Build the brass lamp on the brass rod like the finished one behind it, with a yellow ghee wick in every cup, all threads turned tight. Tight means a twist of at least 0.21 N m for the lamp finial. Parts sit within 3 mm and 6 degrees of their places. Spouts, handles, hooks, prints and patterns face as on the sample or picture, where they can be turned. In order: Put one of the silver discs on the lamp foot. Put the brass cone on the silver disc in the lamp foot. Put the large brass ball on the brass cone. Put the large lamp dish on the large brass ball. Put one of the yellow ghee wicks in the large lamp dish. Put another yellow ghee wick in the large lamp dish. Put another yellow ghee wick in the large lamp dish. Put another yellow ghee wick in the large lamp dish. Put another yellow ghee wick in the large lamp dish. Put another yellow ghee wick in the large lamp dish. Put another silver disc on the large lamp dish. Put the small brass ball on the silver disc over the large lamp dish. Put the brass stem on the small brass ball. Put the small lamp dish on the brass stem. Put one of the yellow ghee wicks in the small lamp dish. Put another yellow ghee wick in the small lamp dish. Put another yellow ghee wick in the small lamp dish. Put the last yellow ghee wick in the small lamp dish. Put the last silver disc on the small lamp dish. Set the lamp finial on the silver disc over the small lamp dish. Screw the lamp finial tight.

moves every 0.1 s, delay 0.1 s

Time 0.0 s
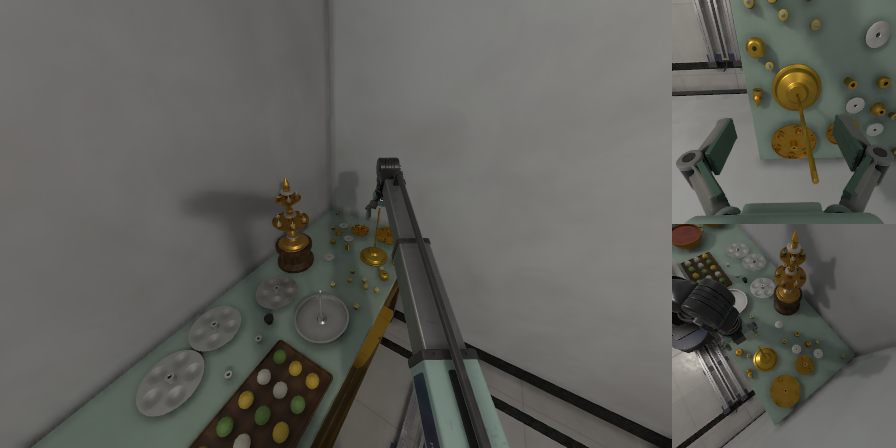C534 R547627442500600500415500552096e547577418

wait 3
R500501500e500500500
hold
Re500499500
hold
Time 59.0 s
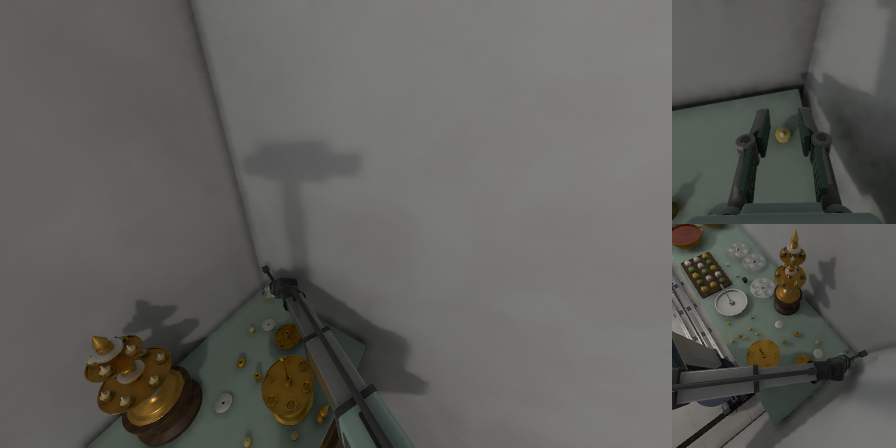C534 R415711426441564549563500577030e461669377

R502520495
R501522497
R500520499
R500516500
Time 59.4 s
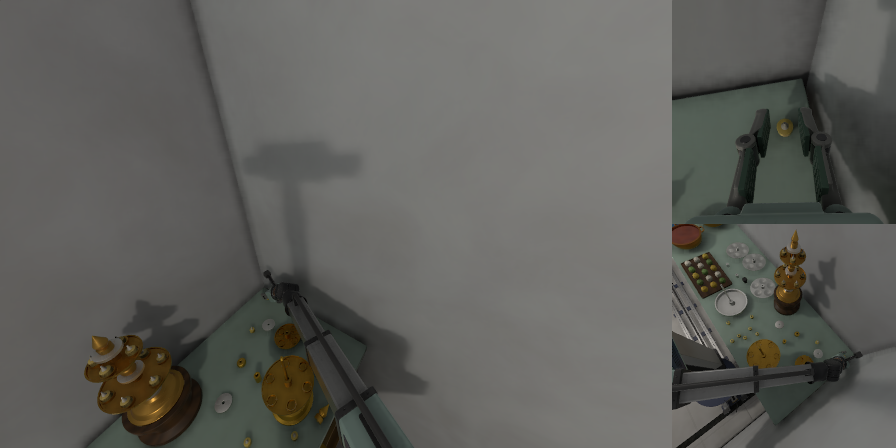C534 R416718425440564548563500578030e462676376

R500510500
hold
hold
hold
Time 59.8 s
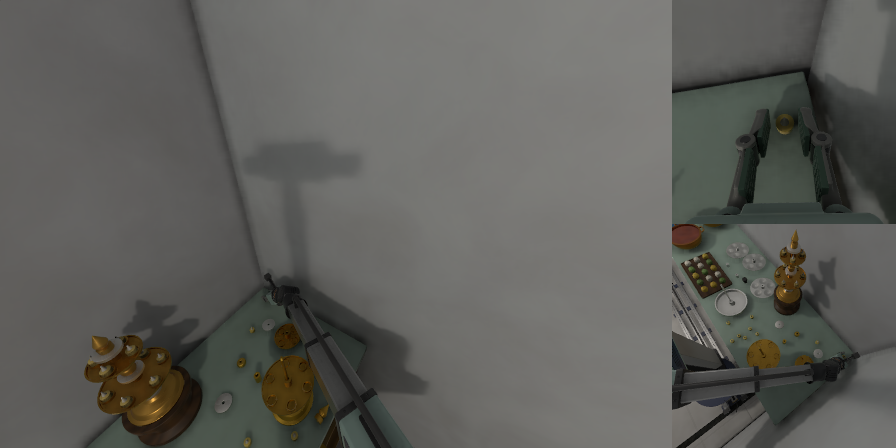C534 R416721425440564548563500578030e462678376

R500500500499500500487
hold
hold
hold
R500498500
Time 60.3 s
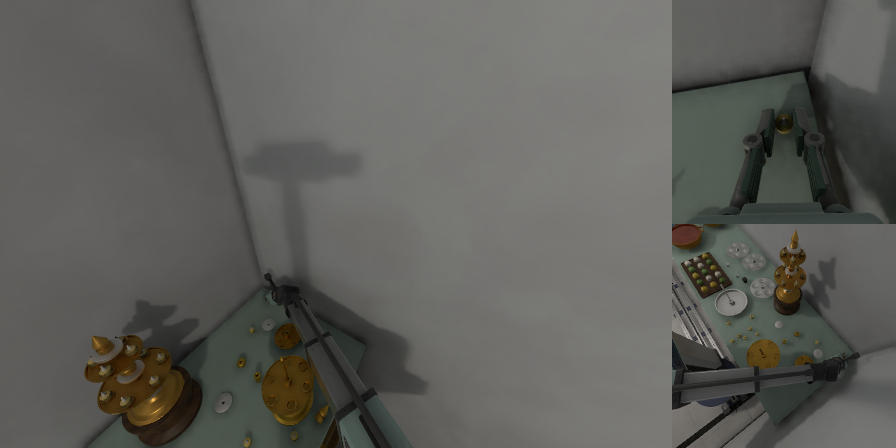C534 R416721425440564548563501578019e462678376

R500491500500500500496
R501481499
R504468494500499500500
R508460487500497500500
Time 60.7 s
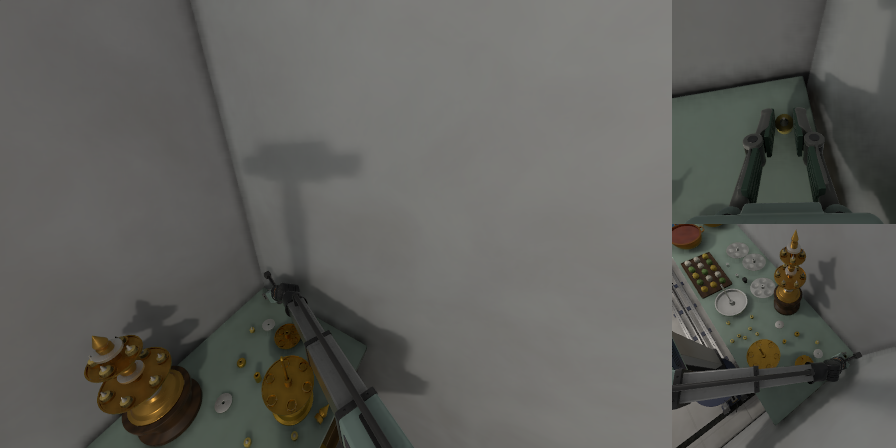C534 R416715424440564548563501578019e462673376

R516460474501493500500
R524466461500489500500
R530472452500486500500
R532474449500486500500
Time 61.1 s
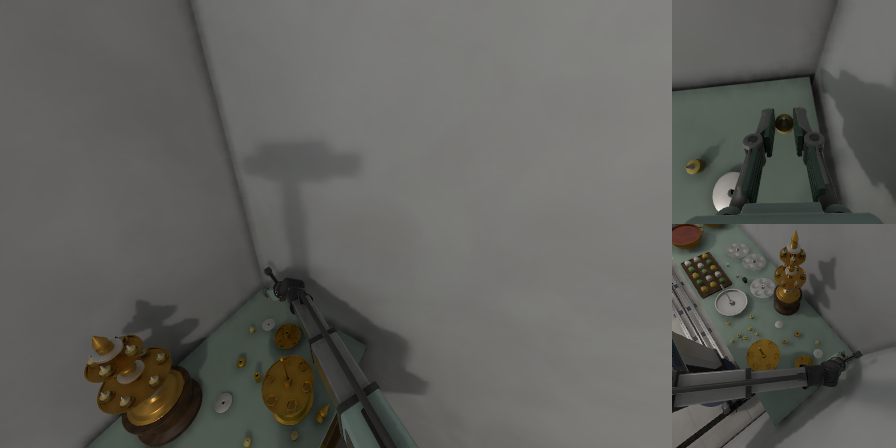C534 R422703415436564542555500583019e468663370

R532476448500485500500
R532476448500485500500
R533475448500485501500
R533475448500486501500
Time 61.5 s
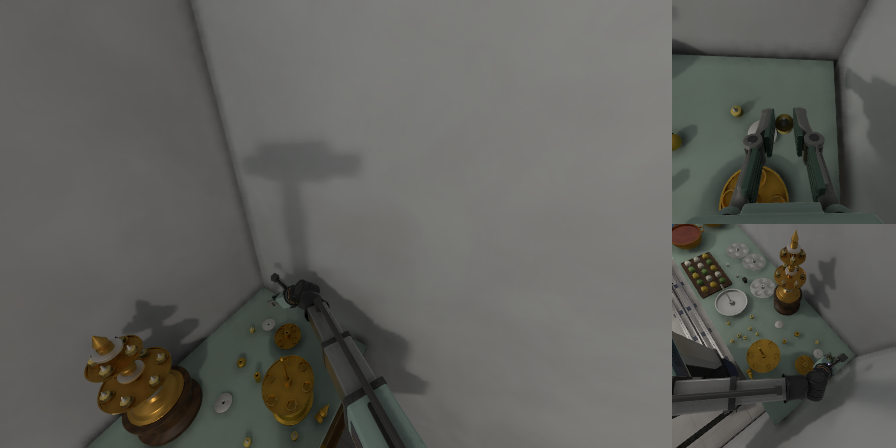C534 R435694394429564529538500593019e486653355

R533476448499486500500
R532476448499485500500
R532477448500485500500
R533480447500485500500
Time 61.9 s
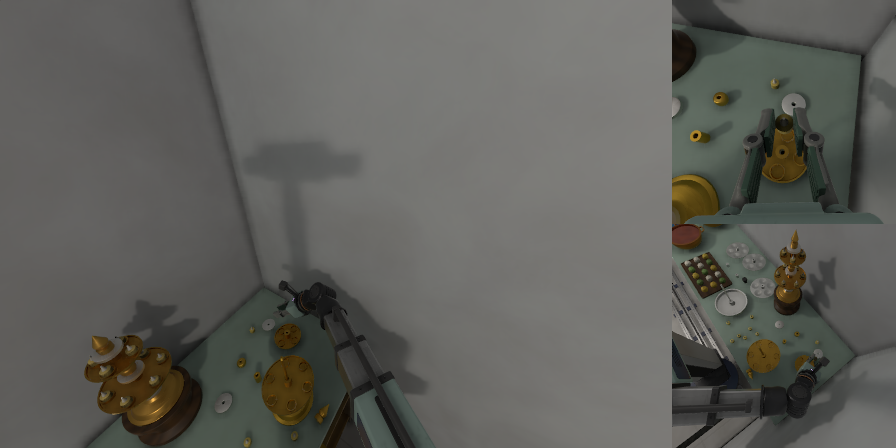C534 R446686378425564518523500597019e496647346

R534484446500485500500
R535488446500485500500
R535493445499484500500
R535499445499484500500
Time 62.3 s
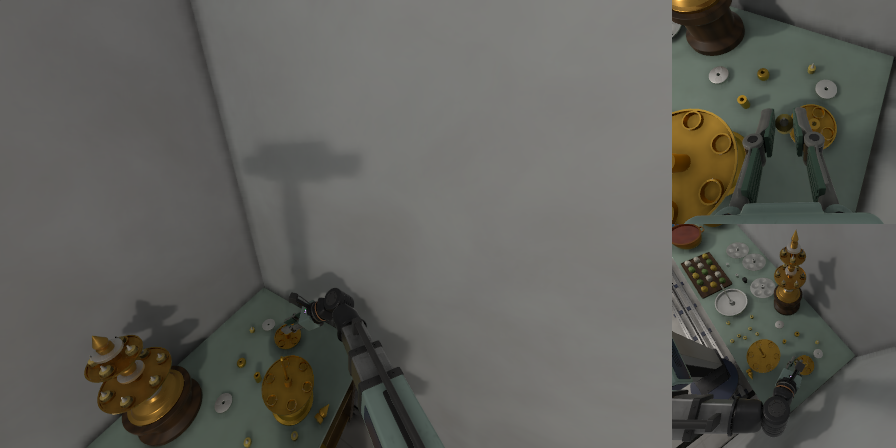C534 R460680356423564502503500600019e512641332

R533506447499485500500
R530510452500487500500
R523511463500490499500
R516510474500492499500
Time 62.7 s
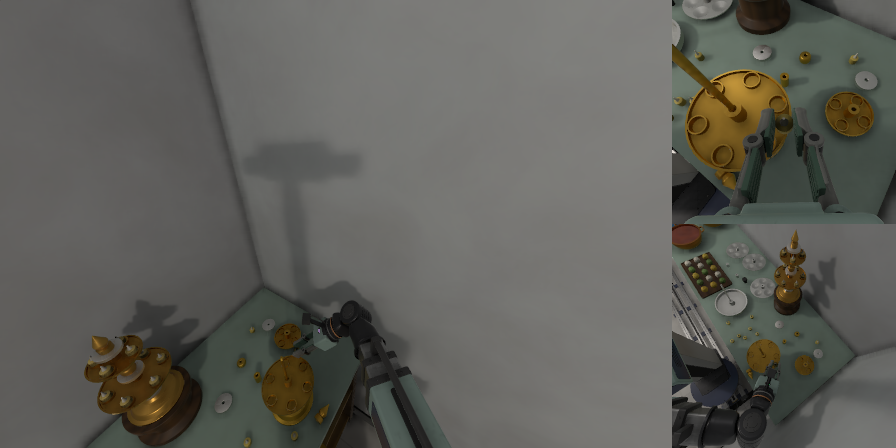C534 R470682341423564491488500599019e519643323

R509507486
hold
hold
hold
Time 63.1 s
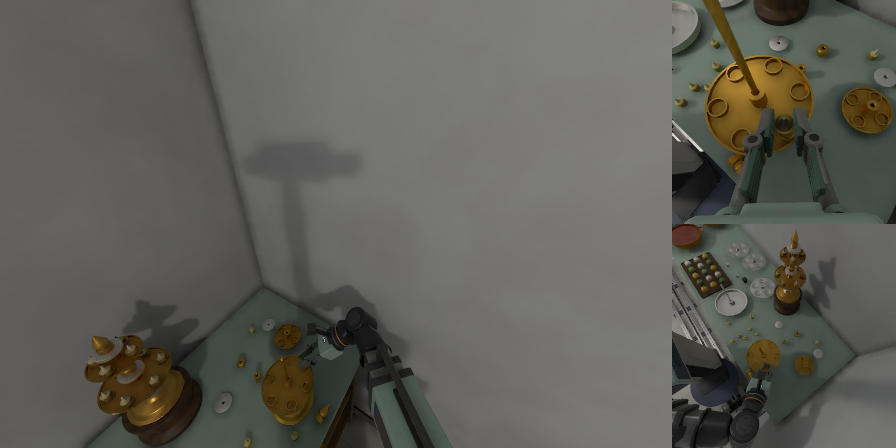C534 R473684336425564486483500598019e523644320

hold
R500504501
R500509502
R500512502
R500512501
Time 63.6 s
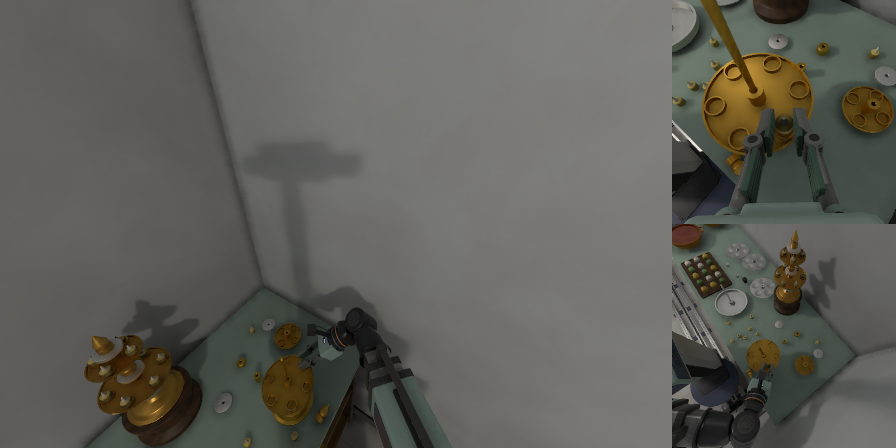C534 R473686336425564486483500598019e522645320

R500511500
R500510500
hold
hold
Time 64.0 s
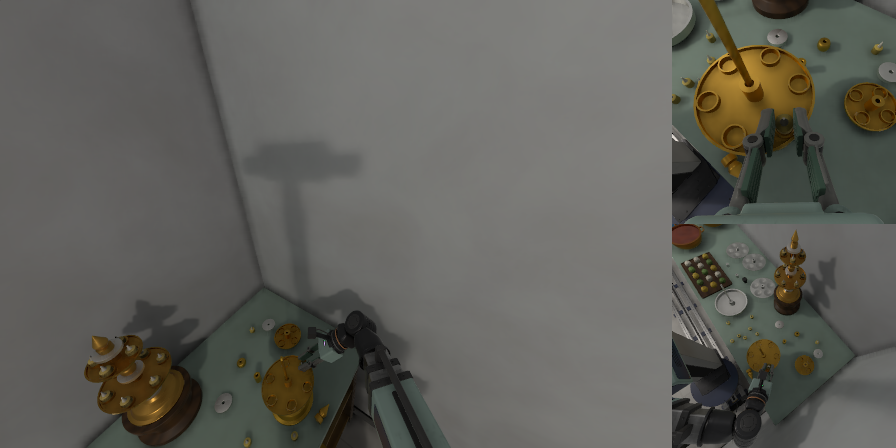C534 R473690336424564486483500598019e522649320

hold
hold
R500500500500500500511
hold
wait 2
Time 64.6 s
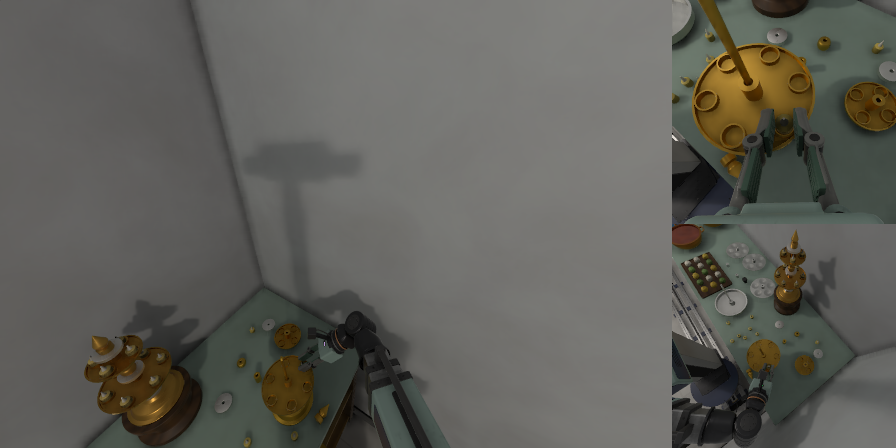C534 R473690336425564487483500598025e522649320

hold
hold
R502496500
R504488501
R504477504
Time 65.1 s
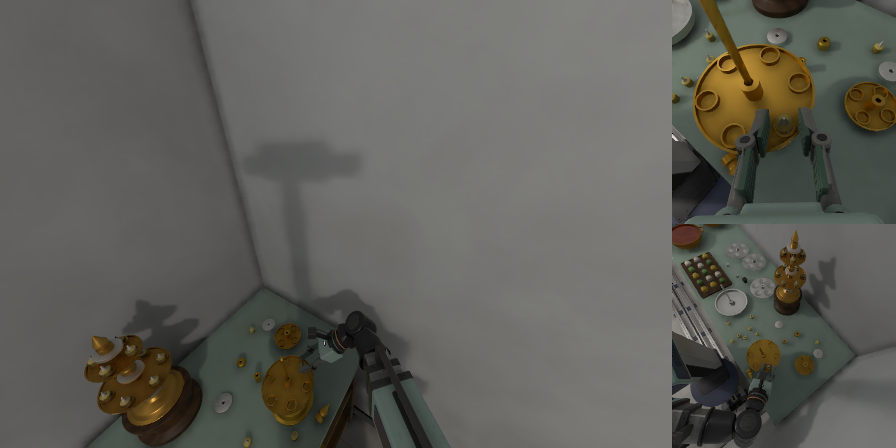C534 R474689336425564486483500598030e523648320

R501467509
R489471517
R471485526
R457503533
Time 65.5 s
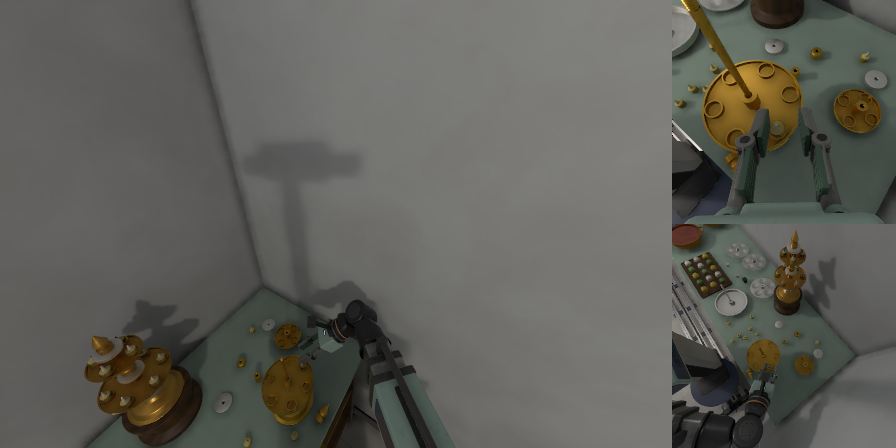C534 R472680340425564487483500598030e522641323

R450515536
R449521537500501501500
R450524536
R451526535500501500500
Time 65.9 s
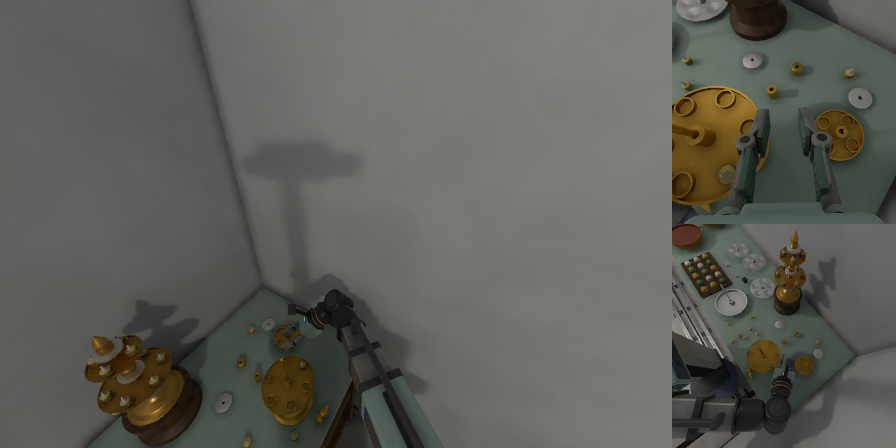C534 R452686354424564487483501599030e504646339

R452528534500501500500
R452528535
R452529534
R453529534
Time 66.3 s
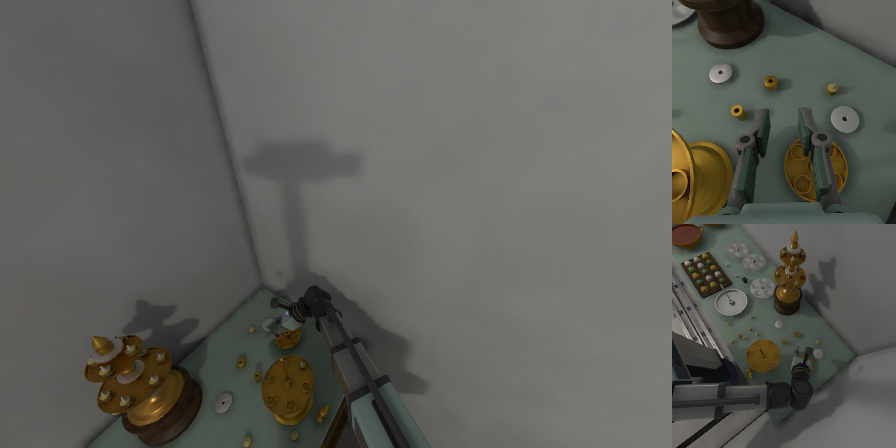C534 R435696366424564487484501599030e489655351

R453529534500501500500
R454528534
R456528532
R463523527
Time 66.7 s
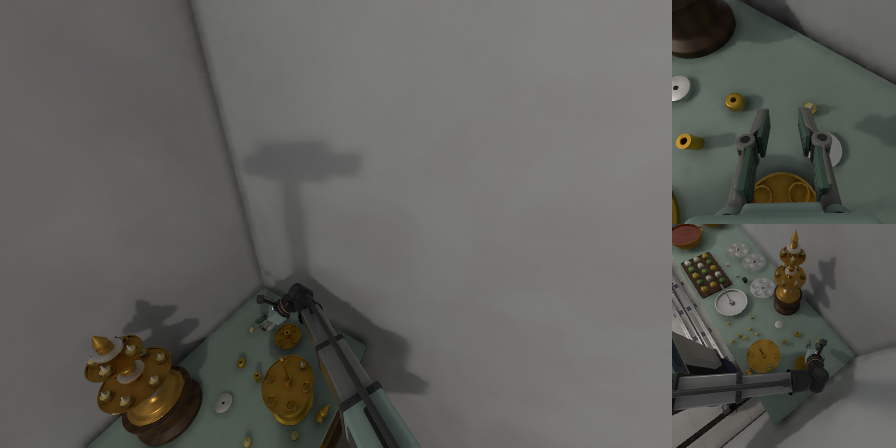C534 R419706378424564487484501599030e473664364

R472517520
R483510512501501500500
R492505506
hold
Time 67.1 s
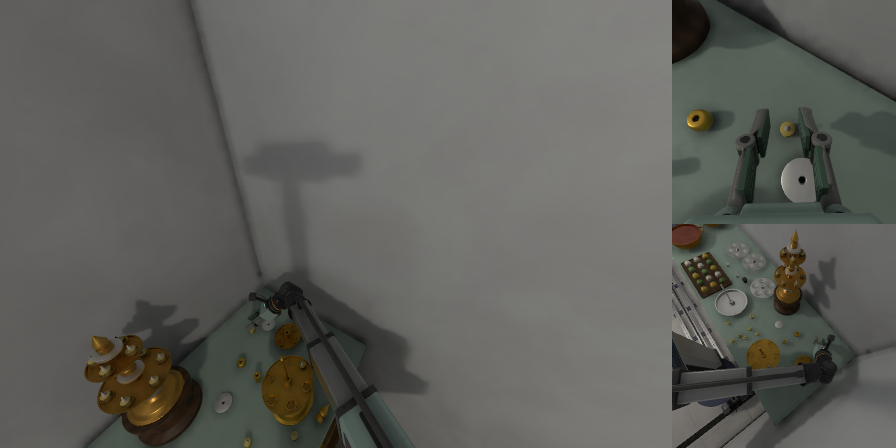C534 R411711383424564488485501599030e467668369

hold
hold
R500507500
R499514501
R499520501
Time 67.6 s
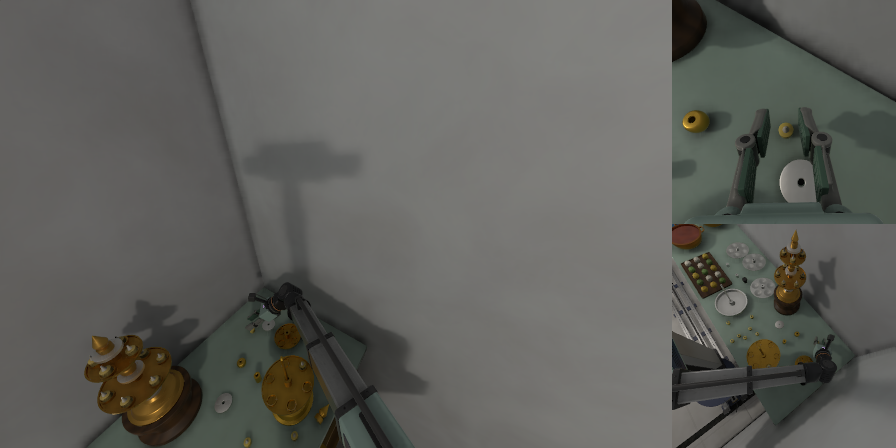C534 R411712383424564488485500599030e466669369

R499521501
R500519500
R500516500
R500510500
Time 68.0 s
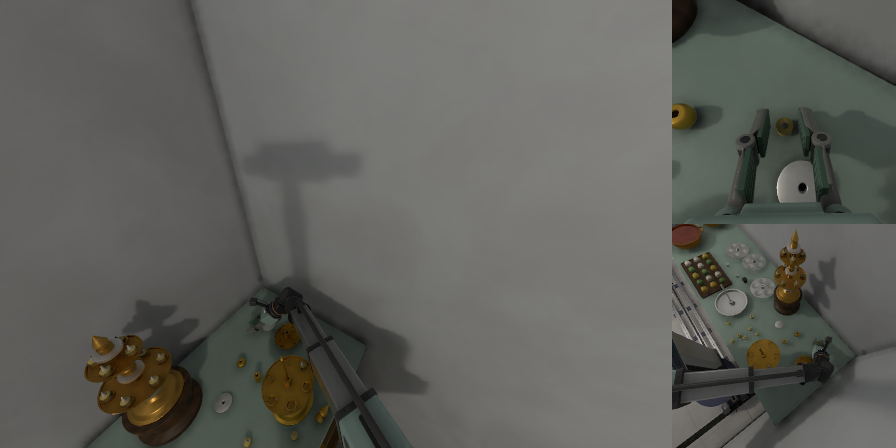C534 R410720384424564488485500599030e466677369

hold
hold
hold
R500500500500500500487
hold
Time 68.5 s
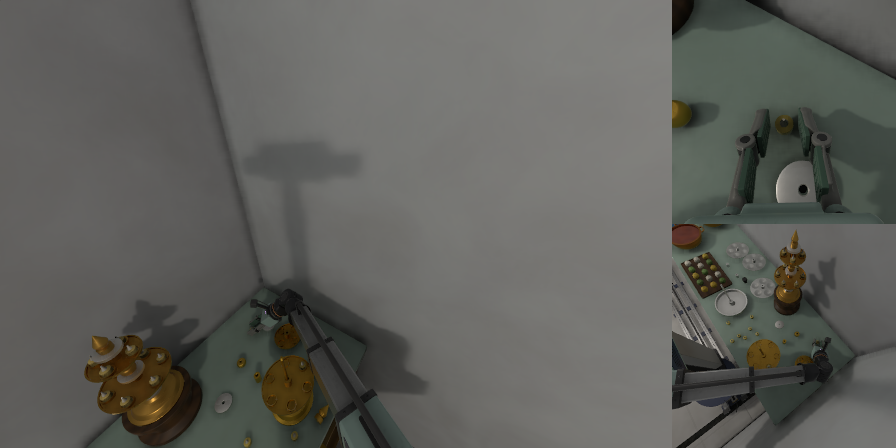C534 R410721384424564489485500599030e466678369

hold
hold
R500500500500500500496
hold
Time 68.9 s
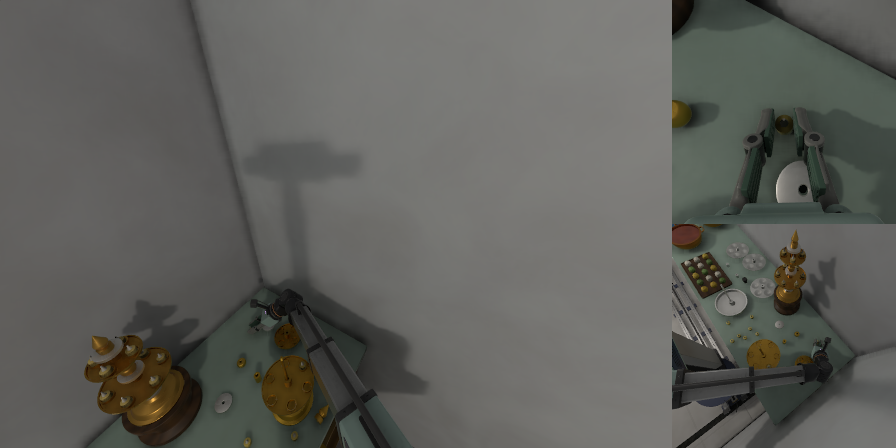C534 R410721384424564489485500599019e466678369

R500498500
R500491500
R501482500
R503469497
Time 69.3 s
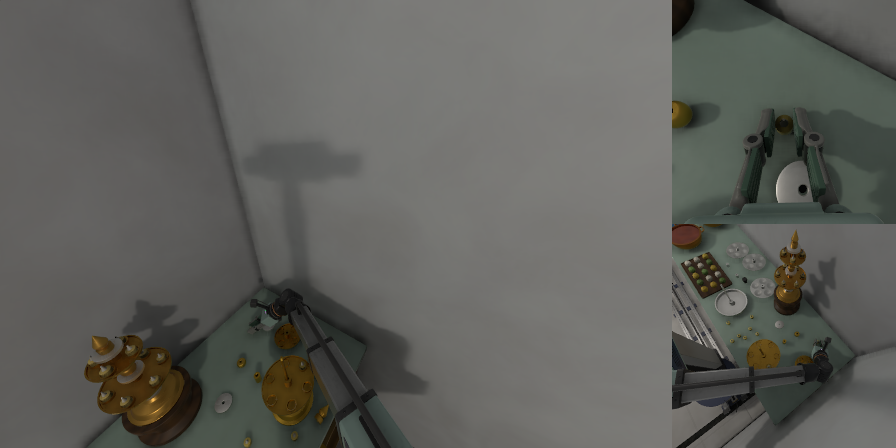C534 R410720384424564489485500599019e466677369

R508459493
R517456483
R527457474
R534462466500501500500
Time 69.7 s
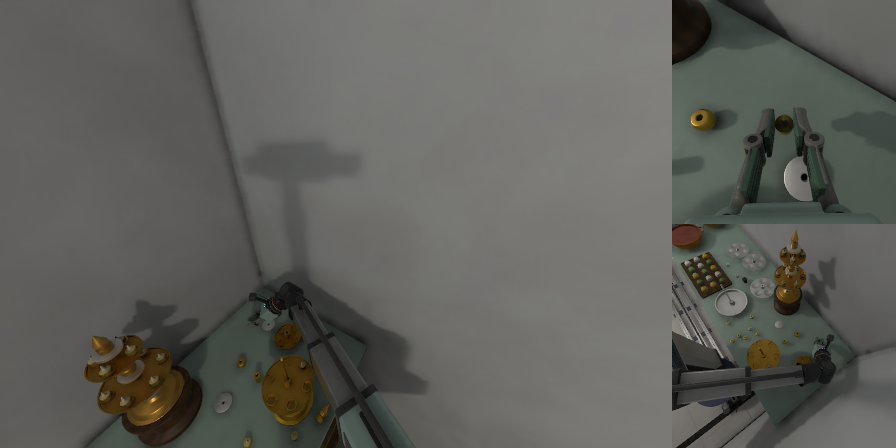C534 R413707381424564489485500599019e468666367

R538466463
R540470461
R541473460
R542477459499501500500
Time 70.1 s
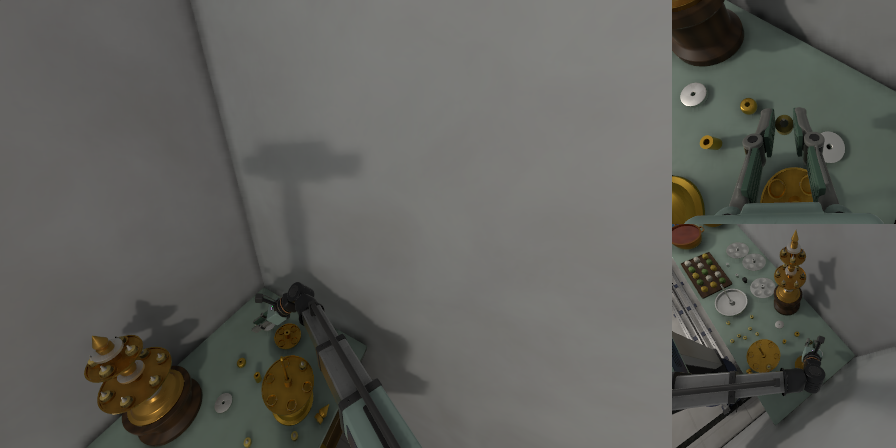C534 R426695369424564490486500599019e481654353

R543480458
R543483458
R543486457
R542491459500501500500
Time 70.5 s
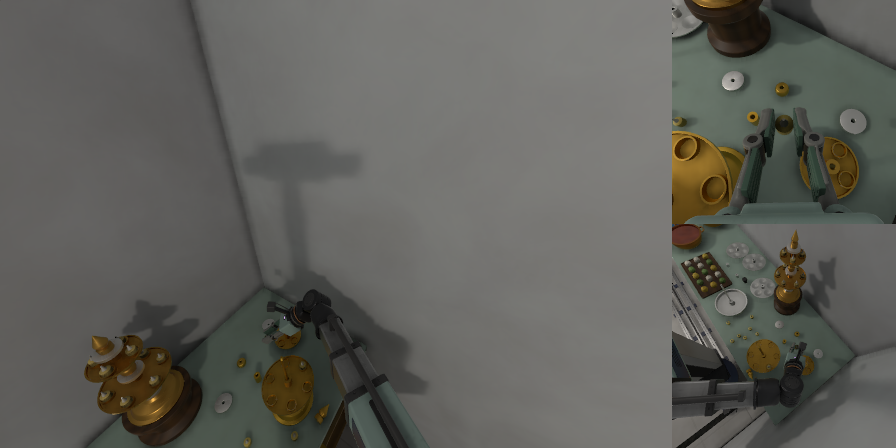C534 R443686353424564490487501599019e499646334

R538495462
R530497470
R521499479
R512500489
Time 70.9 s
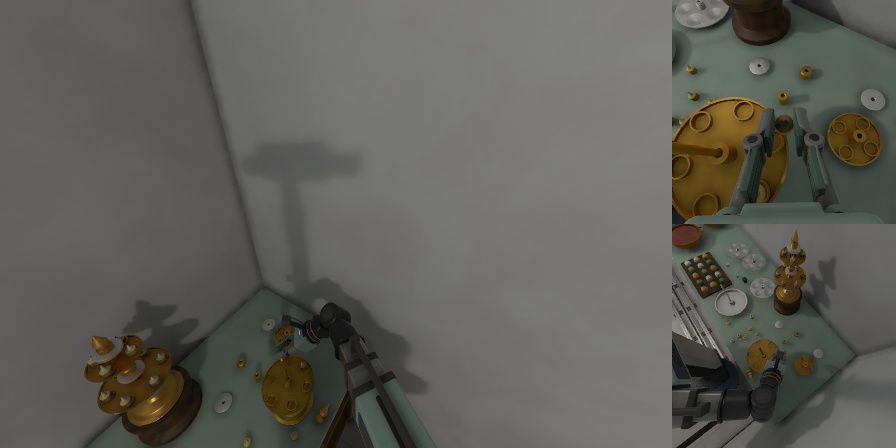C534 R455684341424564491489500599019e508645324

hold
R501500499
hold
hold
hold
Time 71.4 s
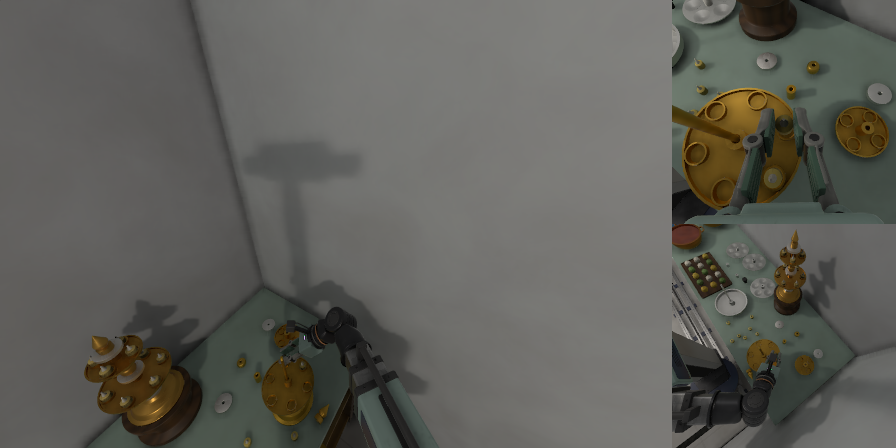C534 R458684338424564491488501599019e511645321

R500504501
R500509502
R500512502
R500512501
R500511500
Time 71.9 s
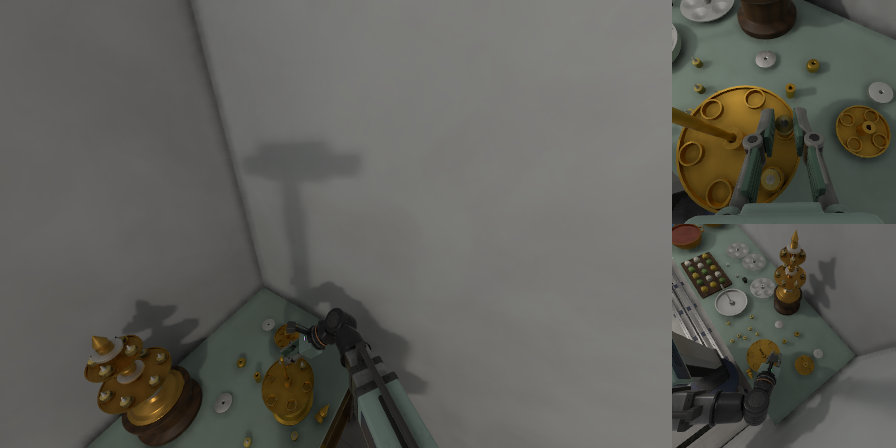C534 R458687339424564491488500599019e511647321

R500509500
R500506500
hold
R500501500
